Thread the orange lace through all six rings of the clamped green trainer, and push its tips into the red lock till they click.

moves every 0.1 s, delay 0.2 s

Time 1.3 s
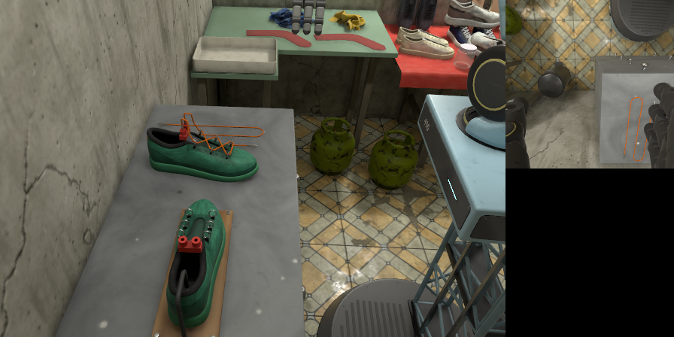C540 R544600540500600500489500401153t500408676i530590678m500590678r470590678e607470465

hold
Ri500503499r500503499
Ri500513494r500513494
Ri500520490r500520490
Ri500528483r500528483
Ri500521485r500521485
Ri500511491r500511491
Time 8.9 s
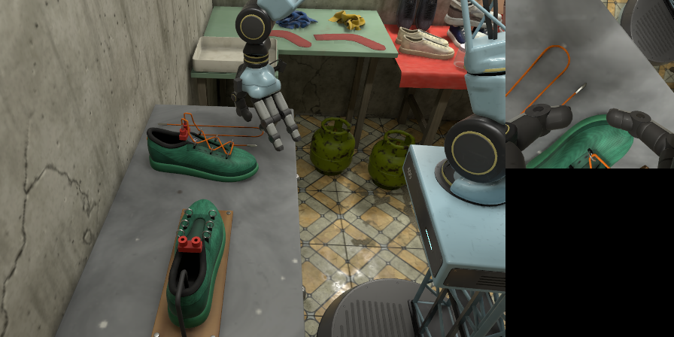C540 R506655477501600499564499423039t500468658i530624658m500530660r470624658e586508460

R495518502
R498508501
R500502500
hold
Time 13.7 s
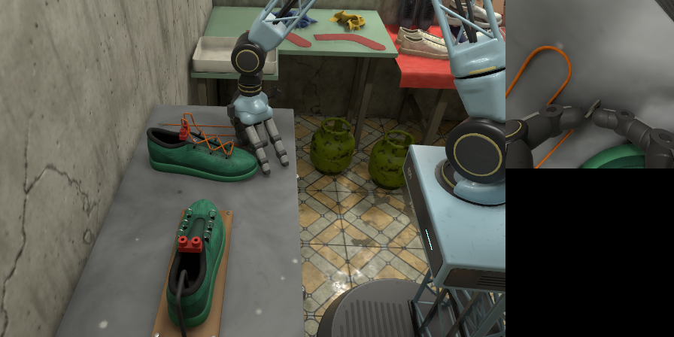C540 R504671479500600500555500417006t500483658i530625657m500512660r470625656e578514465

Rt500504500m500496500
Rt500504500m500496500
Rt500504500m500496500
Rt500500499i500499501m500498499r500499501
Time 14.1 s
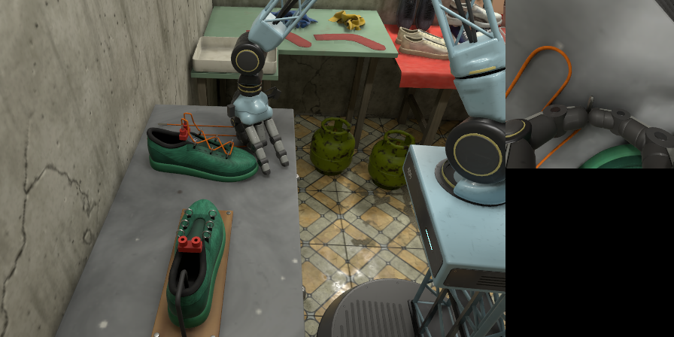C540 R504671479500600500555500417000t500486658i530625657m500508660r470625656e578514465

Rt500501498i500496503m500496497r500495504
Rt500503497i500493506m500493495r500493506
Ri500493506r500492506
Rt500504498i500492506r500492506
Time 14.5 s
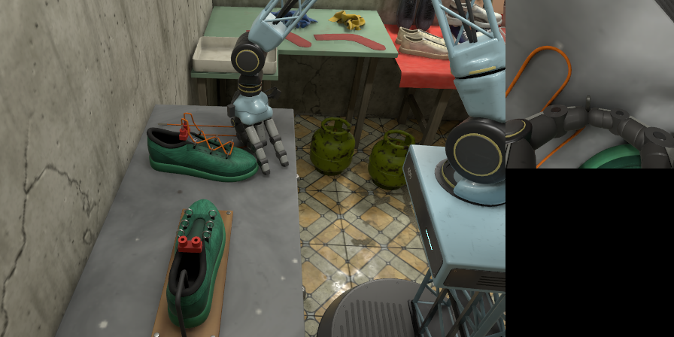C540 R504671479500600500555500417000t500486657i530621660m500507659r470621660e578514465

Ri500492506r500492506
Ri500492506r500492506
R500500501i500492506r500492505
R500491500r500492505
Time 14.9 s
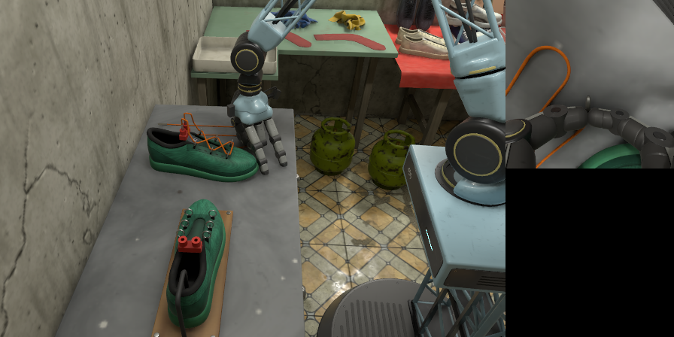C540 R504670479501600499555499417000t500486657i530617663m500507659r470616664e578514465

R501481499501502501500i500492505r500492505
R504469494500509500500i500492505r500492505
R507460488499518498500i500492505r500492504
R510454480497526497500i500492505r500493504
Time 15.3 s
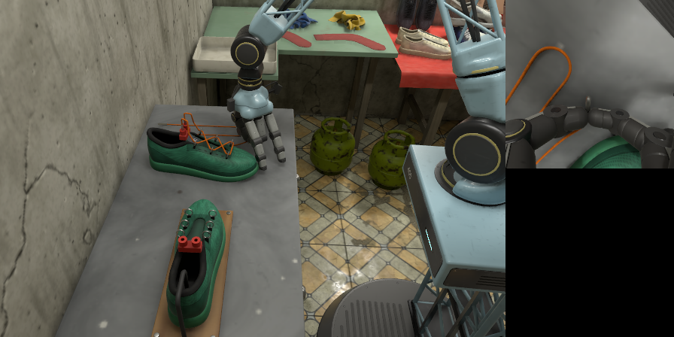C540 R505663478500600499550499414000t500486657i530608670m500507659r470607669e583510461

R512454471496531497500r500494503
R513461461495535498500
R510470452494537498500r500495503
R505482446494537498500
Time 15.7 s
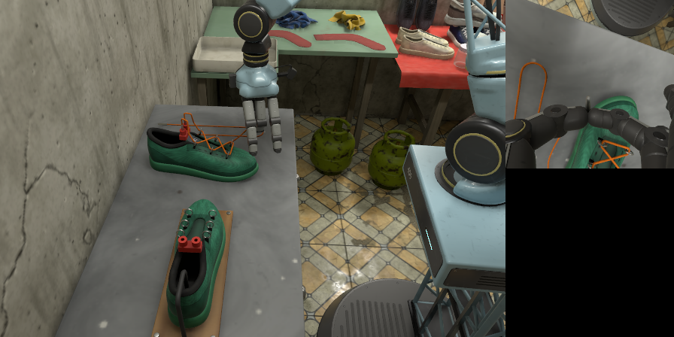C540 R510644466501600493507493400000t500486657i530600674m500507659r470599673e594501445

R498492443494536499500
R490496442494533500500
R482496443494531500500
R476493446494529501500
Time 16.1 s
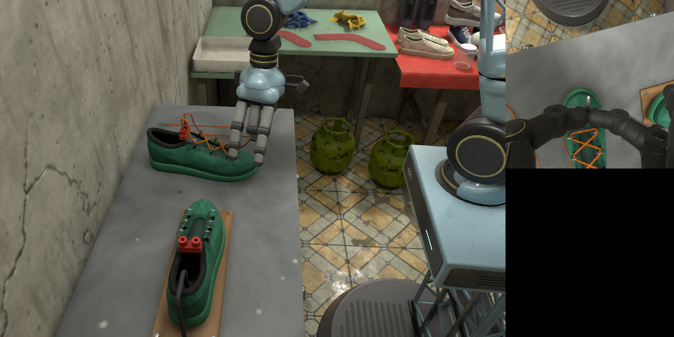C540 R509638441496599486455486412000t500486657i530600675m500507659r470596676e599497433

R470489449495527502500
R466486452496526502500
R465486455496526503500
R466489461496526504500
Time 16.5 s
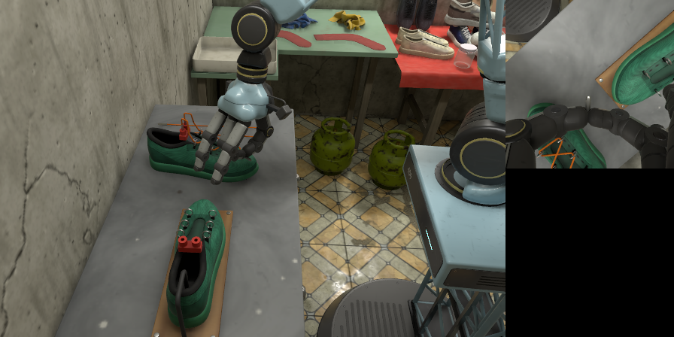C540 R497634419488598483423480440000t500486657i530600675m500507659r470596676e597497428

R470492467497526504500
R475499475497526504500
R485512485497526504500
R494522494498526504500
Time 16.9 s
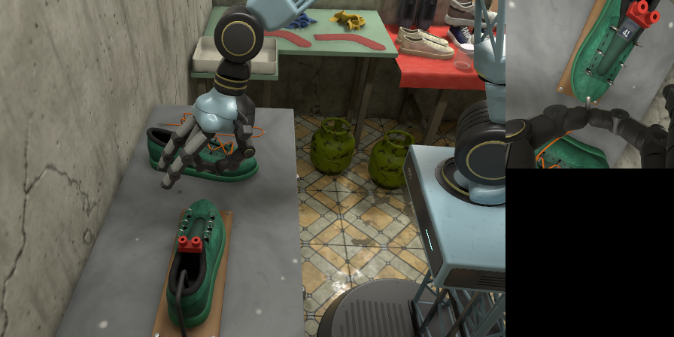C540 R483631404477596486407474475000t500486657i530600675m500507659r470596676e593498424

R501529501499522504500
R506534506500514503500
R509534510500507502500
R509529509
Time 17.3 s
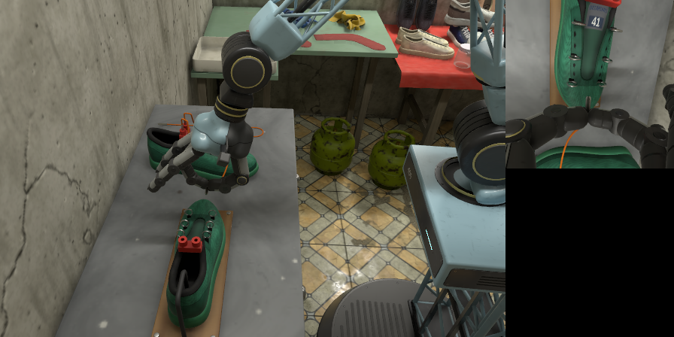C540 R482642404469595493405470506000t500486657i530600675m500507659r470596676e588499421

R506520506
hold
hold
hold
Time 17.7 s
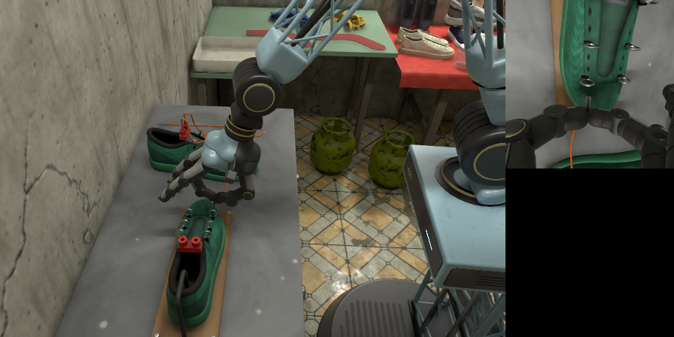C540 R485651407468595493405469508000t500486657i530600675m500507659r470596676e584501422

hold
hold
hold
hold
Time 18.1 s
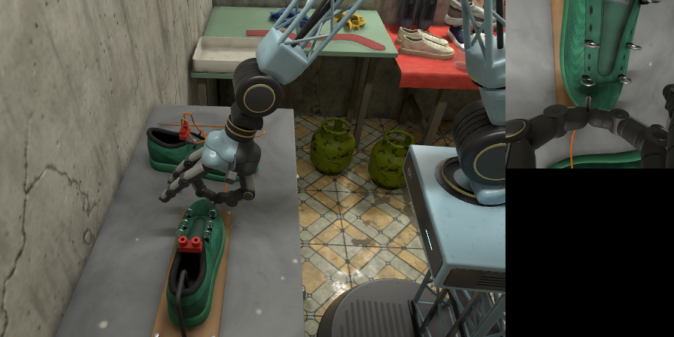C540 R485651407468595493405469508000t500486657i530600675m500507659r470596676e584501422

hold
hold
hold
hold
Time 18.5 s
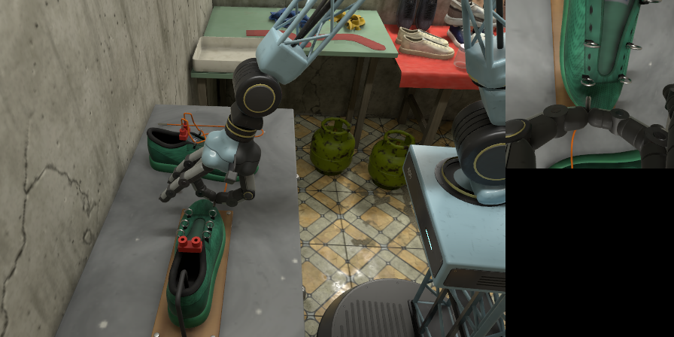C540 R485651407468595493405469508000t500486657i530600675m500507659r470596676e584501422

hold
hold
R500501496
R499502493
R498502492500500499500
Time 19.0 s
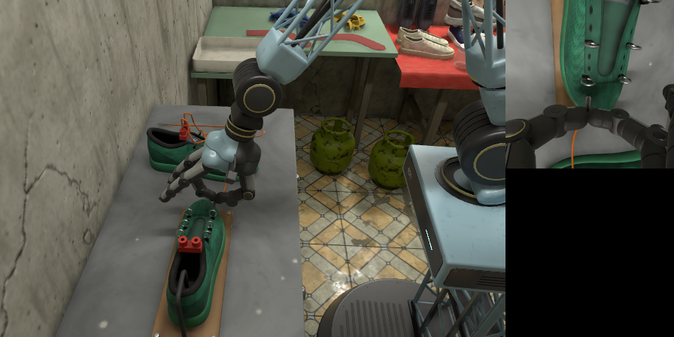C540 R485651406468595493405469508000t500486657i530600675m500507659r470596676e584501421

R499501492
R499500493
R500499494499500500500
R500500495496500500500
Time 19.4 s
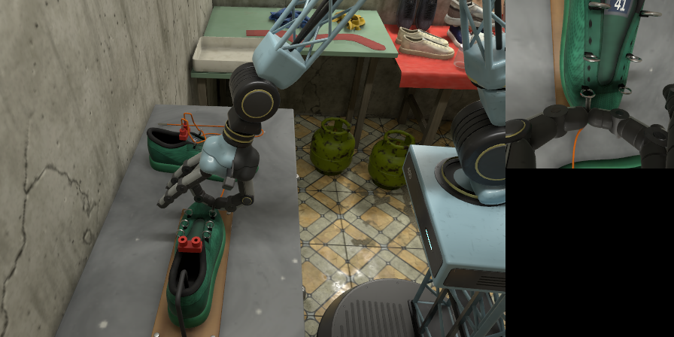C540 R484652403469595493405470508000t500486657i530600675m500507659r470596676e583501420

R500501496492500501500e499501515
R500501497490500501500e499502518
R500501497490500501500
R500501496489500501500e496504524
